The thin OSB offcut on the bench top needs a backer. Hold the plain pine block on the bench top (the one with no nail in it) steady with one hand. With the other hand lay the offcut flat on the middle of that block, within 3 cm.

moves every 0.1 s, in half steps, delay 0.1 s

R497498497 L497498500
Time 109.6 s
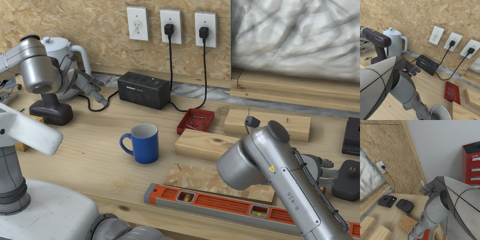C532 R556678484517560578597504476104t509490633i525612635m507613635r489613631e558678380 L434681581573566518532490406104t509510633i525388635m506387635r489387631e324673554

Li499500500m500502500
R497498500 Li497500500m499521498r499511501
R497498500 Li494500500m498547484r499545493
Li493500500m500559458r500564468
Lm501543454r501555443
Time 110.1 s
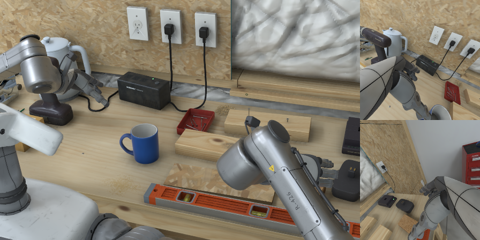C532 R556678484517560578597504476104t509490633i525612635m507613635r489613631e558678380 L434681581573566518532490406083t509510633i519388635m505434619r487431623e324673554

L497498497i497500500m502519466r502526449
hold
Lm500501493
Lm500500495r500500497
Rt500498500i500503499m500501500
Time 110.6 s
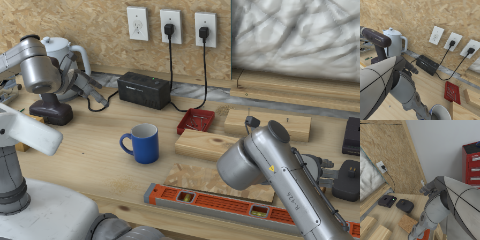C532 R556678484517560578597504476104t509490633i525612635m507613635r489613631e558678380 L434681581573566518532490406073t509510633i516388634m506453582r489457572e324673554

Rt499491496i500512494m500507496r500503499
Rt498481490i500521487m500513491r500512493
Rt497476485i500524482m500521485r500522485
Rt498479486i500520482m500520484r500523482
Rt499488490i500512487r500519483
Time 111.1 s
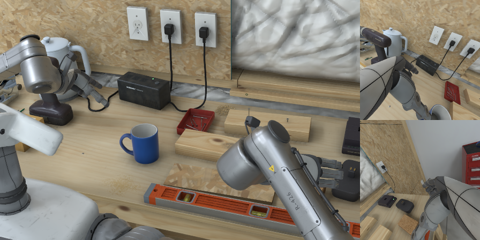C532 R556678484517560578597504476104t506466619i525637618m507633621r489633618e558678380 L435681581573566518532490406073t509510633i516388634m506453581r489457571e324673554

Rm500510491
hold
hold
hold
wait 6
R494498502503494500500t500501500i500499501m500499501r500499501 L503500500500502500500t501497501i500505501
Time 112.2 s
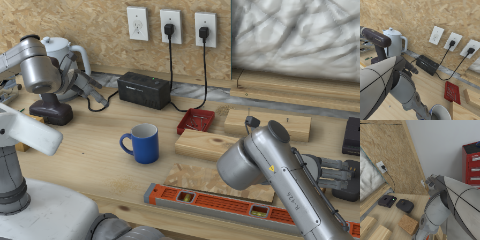C532 R556678484517560578597504476104t506461615i525643612m507643612r488643608e558678380 L435681581573566518532490406073t509510633i516388634m506453581r489457571e324673554

R489500509504488499500t500504503i500495505m500495505r500495505 L510500500501504502500t501494501i500508501
R482504520504480499500t501507506i500492508m500492508r500492508 L521500501501506502500t502491501i500511501
R477508529503472497500t501509509i500489510m500489510r500490510 L530500502501508504500t502490500i500510500
R475508533505466496500t501512508i500489509m500489509r500489509 L535500502501510504500t502490500i500510500
R474510534507464497500t501511506i500489509m500489509r500489509 L538500503501512504500t502491500i500511500
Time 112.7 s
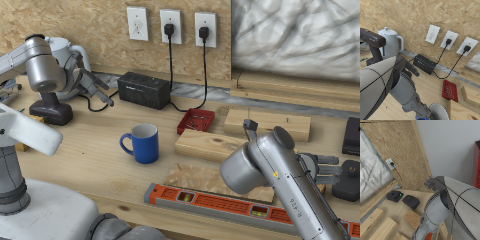C532 R552680490504558581600503493104t506470623i525633621m507633622r489634617e557685378 L440682582572568514527491404056t510499634i516401635m506453581r489457571e330673557

R471510534509464495500t501511504i500489508m500489508r500489508 L538500503501512504500t502491500i500505500
R471510534509464495500t501507503i500488508m500489508r500489508 L537502504503512503500t501497500i500505500
R472510536509464492500i500493504m500494504r500495503 L535502502503512503500t501497500i500503500
R471510537511464491500i500494503m500494503r500495503 L535502502503510503500t501497500
R472512536511466491500t500503501i500497502r500496502 L537504501501510504500
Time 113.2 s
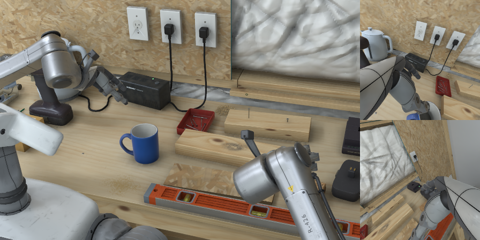C532 R544683500479553582596497526104t508483629i525618632m507619633r489620628e555694377 L451683582570571507516494402042t512490634i516411635m506453581r489457571e339673559

R472514536511468491500t500501501i500499500m500498500e498516501 L537504504501512504500
R472514536508470488500t499509502i500492503m500495501 L537504504503512503500t500499500i500504500
R469512535507470487500t500501500i500499500m500499500 L535506502503510503500t500490499i501512499m500500497r500499498
R469512535506472485500t500503501m500501500 L535508502501510504500t500499500i500499500m500500499r500499500
R471514537503474485500t500512503i500495501m500497500 L537508504501512504500r500500501
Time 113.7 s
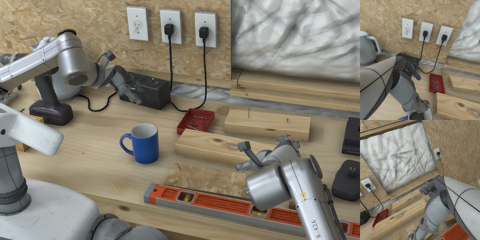C532 R536687510461550577584485552104t509488631i525613634m507614634r489616630e556695379 L462685583567574501507495400031t513484634i517419635m507453579r489456570e348674561

R471516537502476483500t500524504i499488503m500493501 L534510503503512503500i499493500m500500502
R469514535500478482500t500525503i499487503m500492501 L535510502503512503500m500500501
R469516535496480480500t498492499i500506499m500503500 L534512503501510504500
R469516535494482479500t498487499i501505499m500500501r500494501 L533514502501510504500
R469518535491484479500t497483499i501508499m500504501r500497501 L533516502503510503500
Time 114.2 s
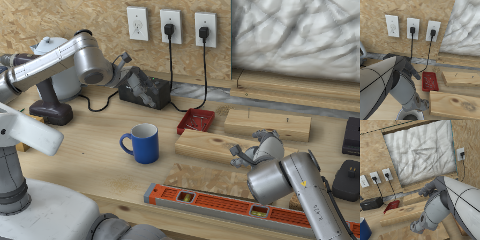C532 R528692520455558568567472569091t511502635i524608636m507611634r489616630e561684388 L472689584563577494496496400038t512487634i516412635m506453580r489457572e356675562

R469518535488484476500t499490497i500505498m500504499r500501500 L533518502503512503500
R471520534485486476500m500505499 L530518502501512504500
R474522531483490475500 L528520503501510504500
R476522530481490474500 L527524501503510503500
R473524530479490474500 L527526501503512503500
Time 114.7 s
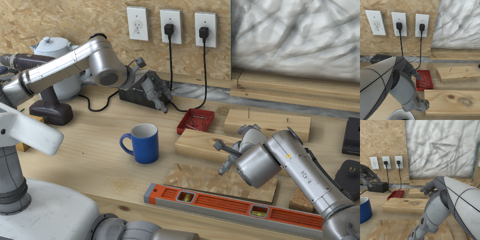C532 R521699529462575554551469580104t509487631i525615634m507615634r489615630e566673405 L481695585559580489485497401038t512487634i516412635m506453580r489457572e364677562

R473528530477490475500 L524528501501512504500
R473530530474490475500 L520530502501510504500
R475532526473490476500 L516532500501510504500
R478536523473490476500 L513534500503512503500
R480538519472490479500 L508534501503512503500
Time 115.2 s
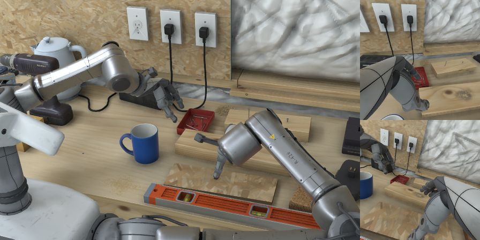C532 R515709536477592530537480591104t508487631i525615633m507615634r489616630e568682430 L488703586553583484475497403038t512487634i516412635m506453580r489457572e369681562

R484538515474490480500 L507534499501510504500
R489536512476492483500 L504530499500508503500
R492530506479496486500 L502526499501506502500e507526497
R494520502484500490500 L499516498501504502500
R496510501489504493500 L497510497
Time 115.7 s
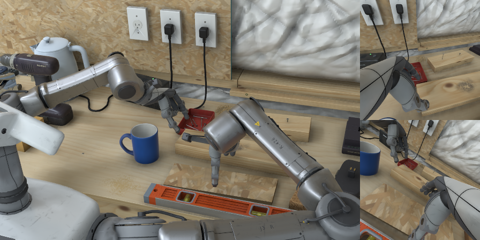C532 R513719539490599507528496596104t508487631i525615633m507615634r489616630e566684445 L489712586549585480467497406038t512487634i516412635m506453580r489457572e370686561

R497504500
hold
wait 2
L497498500
R496496498 L494496499
hold
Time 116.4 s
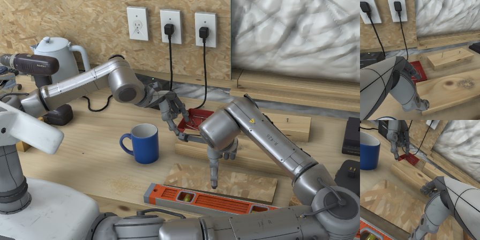C532 R513720539492600504530499595104t508487631i525615633m507615634r489616630e565685447 L489713586549585480467497406038t512487634i516412635m506453580r489457572e370687561

hold
hold
R498506504500502500500 L499504498
R500514510 L502512499
R501522507 L500522500
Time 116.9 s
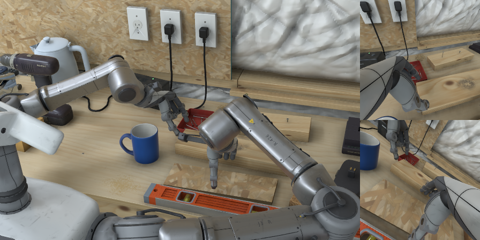C532 R513722540492600504531499595104t508487631i525615633m507615634r489616630e565686448 L490714586549585480467497406038t512487634i516412635m506453580r489457572e370687561

R498526501 L499528498
R495522494 L497526497
R494516489 L497520497
R497514493 L499514498
R497516497 L497508500
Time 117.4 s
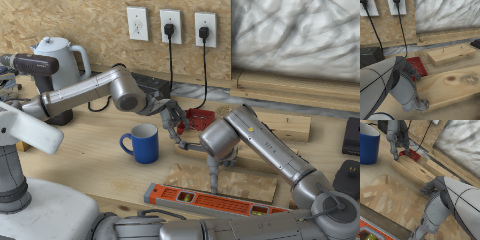C532 R513728539492600504531499595104t508487631i525615633m507615634r489616630e565688446 L490720586549585480467497406038t512487634i516412635m506453580r489457572e370690560

R497516500
R497512500 L497506500500500500500
R497506500
hold
Li500500501
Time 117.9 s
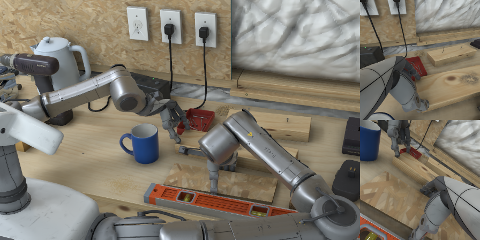C532 R513731539492600504531498595104t509488631i525615633m507616634r489616630e565690446 L490720586549585480466497406038t512487634i516412635m506453580r489457572e370691560

Rt500500501i500498501m500498501r500498501
Rt500504502i500495502m500494501r500495501
Rt501507502i500492502m500491501r500491501
Rt502510502i500490501m500488501r500490500 Li500499500
Rt501510501i500490500r500489500
Rt500499500i500502500r500499500
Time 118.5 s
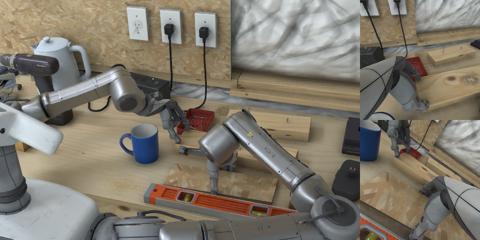C532 R513731539492600504531498595098t509493633i524606635m507609635r489606631e565690446 L490720586549585480467498406038t512487634i516412636m506453580r489457572e370691560

Rt499495499m500493501r500502500 Lt500501500i500501500
Lt500496500i500505500m500500499r500500499
Lt500491499i500510499m500500496r500500497
Rm500494500 Lt501489499i501512498
R499502498t501512503i500496501m500497500r500498501 Lt500490499i500508499m500500496r500500497
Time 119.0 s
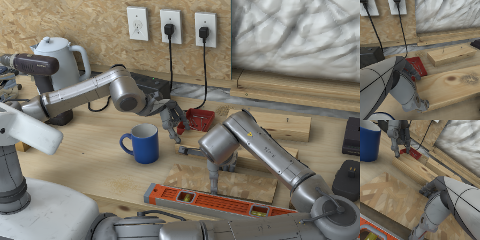C532 R513730539493600505531498595104t509488632i525609635m507606635r489607631e565690446 L490721586549585480467497406033t513484634i517418635m507453578r489457570e370691560

Rt501521504i500491502m500495501r500497501 Lt500496500i500499500m500500497r500500497
Rt501526504i500488502m500494501r500496501 Lt499505501i499490501m500500504r500500503
Rt500522503m499492501 Lt499507501i499489501
Rt500521502m499491500 Lt498508501i499489501
Rt500521502 Lt498509500i499491500
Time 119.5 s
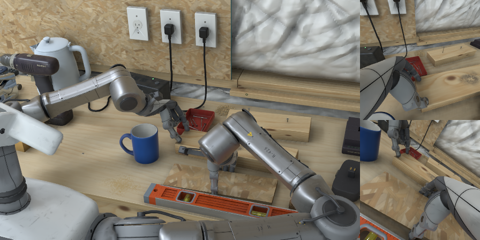C532 R513730539492600504531498595096t509494634i525606636m507606635r489606632e565690446 L490721586549585480466497406032t513482634i517416635m507453579r489457571e370691560

Rt500521503 Li500492500
Rt500521503 Lt499508500
Rt499521503 Li499496500
R499500498t499521502 Li499498500
R499496498t499521502 Li499499500
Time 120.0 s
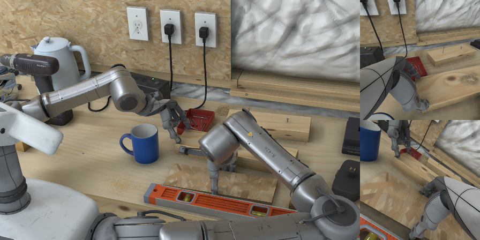C532 R513730539492600504531498595095t509494634i525606636m507606635r489606632e565689446 L490720586549585480466497406040t512487634i516408635m506453580r489457572e370691560

R499490498t499521502 Li499500500
R502480496t499520502i499490502 Li499501500
R505470493500502500500t499520502m500491501
R512450493500504500500t499520502 Li499502500
R520430496500504500500t499520502
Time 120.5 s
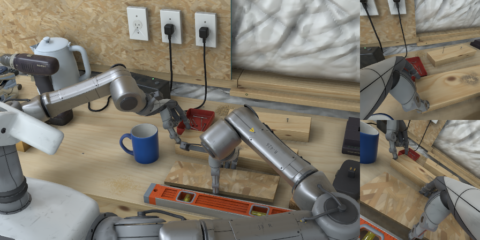C532 R515724538492600504532499595095t509494634i524606636m507605635r489606632e565686445 L490720586549585480466497406041t512488634i516409636m506453580r489457572e370691560

R527426517500506500500t499521502 Li499503500
R528438541500506500500t499521502m500492500 Lt499503499
R528460563502506499500t498521502 Li500503500
R525482575502504499500t498521502 Li500504499
R522498580500504497500t498521502 Lt500498500
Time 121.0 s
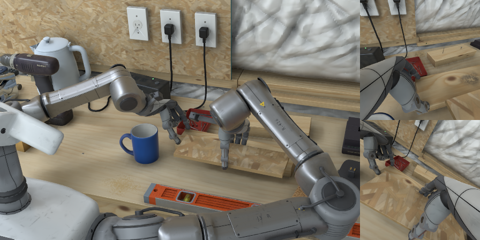C532 R523711551492600504537499593095t509494634i524606636m507605635r489606632e564681453 L490721586549585481466498406043t512491633i517410635m506453580r489457572e370691560

R519508580t498521502 Lt500496501i499504500
R514514574502502499500t498521502
R511518561t498521502e480524545
R506516542t498521502 Lt501496500i499505500
R502512524t498521502
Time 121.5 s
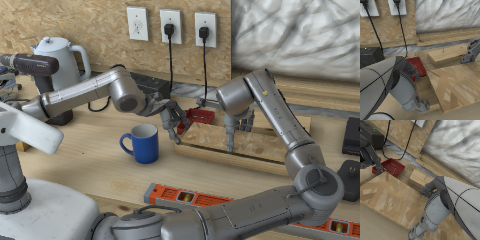C532 R527715569492600504538499592095t509494634i524606636m507605635r489606632e559685466 L490721586549585481466498406042t512489634i516410635m506453580r489457572e370691560

Rt497521502 Lt501495499
R498500501t497521502 Li499506500
Rt497521502 Lt501494499
Rt497521502
Rt497521502 Li499507500
R498504501t497521502 Lt501493500
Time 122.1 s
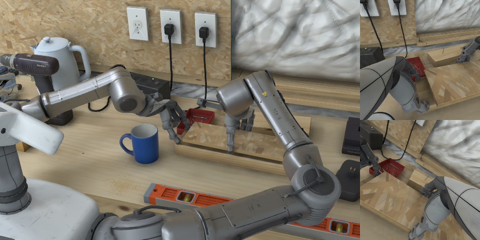C532 R527716570493600505538498592095t509494634i524606636m507605635r489606632e558686467 L490721586549585481466499406041t512489634i516410635m506453580r489457572e370691560

R500510503t497521502
R500514500t497521502 Lt501492500i499507500
R499514498t497521502
R497512500t496521502 Lt501491500
R497508500t497515502i500493501m500494500 Li499507500
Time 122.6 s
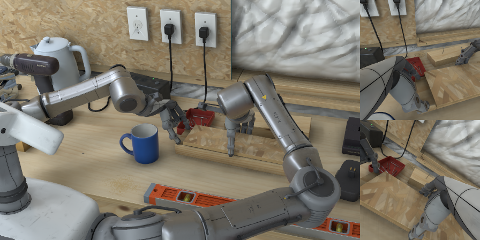C532 R527720570493600505538498592095t509494634i524606636m507605635r489606632e558688467 L490721586549585481466499406041t512489634i516411636m506453580r489457572e370691560

Rt499505501i500498500m500498500r500499500 Lt501490500
Rt500499500i500501500m500501500r500501500
hold
Ri500501500m500501500r500501500
Rt500500501i500501500m500501500r500502500 Lt502490499
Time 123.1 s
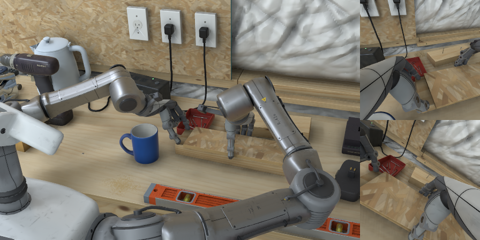C532 R527721570493600505538498592099t509492633i525607636m507607635r489607632e558688467 L490721586549585481466499406039t512488634i516412636m506453580r489457572e370691560

Rt500498499i500503499m500503500r500504500
Rt500497499i500503499m500504500r500504500 Lt502489499i499506499
Ri500501499m500503500
Rt500499500i500502500m500504500r500503500
Ri500502500
Ri500502500r500502499 Li500503500
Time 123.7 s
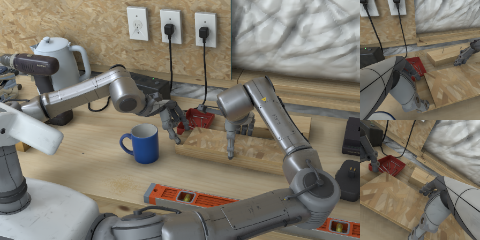C532 R527721570493600505538498592104t509489632i525612635m507613635r489613632e558688467 L490721586549585481466498406038t512488634i516414635m506453580r489457572e370691560

Ri500501500
hold
Li500502500
hold
Li499502500
Li499501500
hold
hold
L497498500500500500500i499500500
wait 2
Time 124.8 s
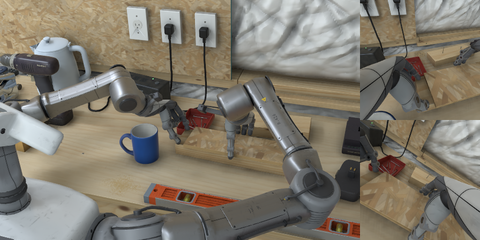C532 R527721570493600505538498592104t509489633i525612635m507613635r489613631e558688467 L489721586549585481466499406036t513485634i516413635m506453580r489457572e369691560

hold
L497498497500500500500t501493499
Lt501494500i500500501
L497498500t501496500
Lt500498500
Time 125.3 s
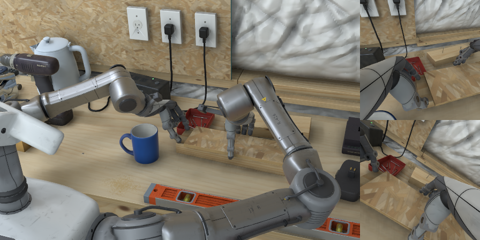C532 R527721570493600505538498592104t509489633i525612635m507613635r489613631e558688467 L489720586549585481466499406031t514480634i516412636m506453580r489457572e369691561

Lt500502500
Lt499506500
Li500501499
R497494500 Lt499507500i500497499
R497488500t500501501i501500500m499498500r500499501 Lt498508500i500493499
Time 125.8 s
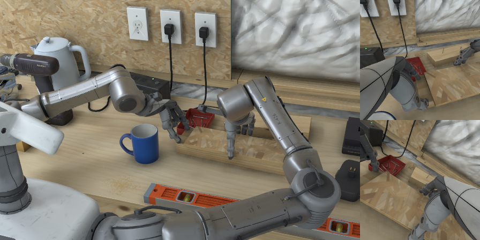C532 R527721571493600505538498592104t509489633i525612635m507613635r489613631e558688467 L489721586549585481466499406036t513485634i516413635m506453580r489457572e369691560

R497480500t500498499i500503498m499502498r500502499 Li500491500
R499472498t499494497i500508496m500506497r500506497 Li500493500
R497460497t499493497i500508496m500507497 L497496500i500498500
R498448494i500508496 L498494501497500500500i500501500
R500440484504498502500t500498499i500505497 L496482501i500502500
